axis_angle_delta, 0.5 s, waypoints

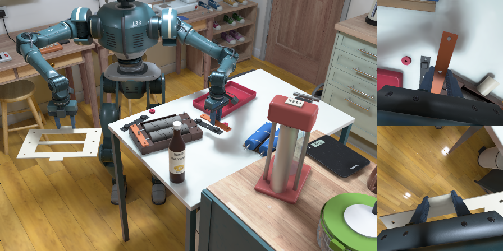R 546 -210 109, 1 0 -100, -5 100 0, 49. L 464 425 96, 0 -1 -100, 71 -71 1, 27. Base. Camera 1941 279 1099, -82 2 -57, 1 100 2

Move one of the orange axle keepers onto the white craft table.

right position: 0.0 0.0 0.0; rotation: 0.05 -1.00 -0.03 0.2; gripper: 3.9
left position: 1.5 2.5 -6.1; rotation: 0.06 -0.12 0.99 4.0; gripper: 0.0
base: 0.0 0.0 0.0
